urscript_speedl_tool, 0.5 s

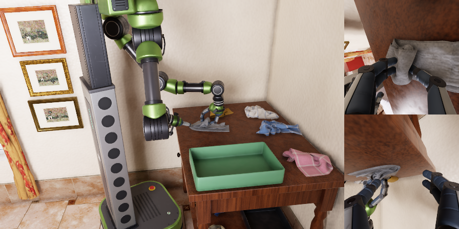R 25 718 1352, 40 56 72, -87 -1 49, 89, tips 0 -54 146, 12 52 147, -12 53 147. L 166 739 1410, -53 82 23, 75 58 -31, 20, tips 0 19 146, 12 -18 147, -12 -18 147. Base. Camera 1542, -2 43 90, 100 5 0

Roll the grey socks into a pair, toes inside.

speedl(in_tool([0.000, 0.000, 0.000, 0.00, 0.00, 0.00]), a=5) # right
rq_move(73) # right
set_thumb([0.000, 0.000, 0.000]) # right
set_index([0.000, 0.000, 0.000]) # right
set_middle([0.000, 0.000, 0.000]) # right
speedl(in_tool([0.000, 0.013, -0.008, -0.38, 0.00, 0.00]), a=5) # left
rq_move(210) # left
set_thumb([0.000, -0.005, -0.002]) # left
set_index([0.000, 0.004, -0.001]) # left
set_middle([0.000, 0.000, 0.000]) # left
set_base([0.000, 0.000, 0.000])
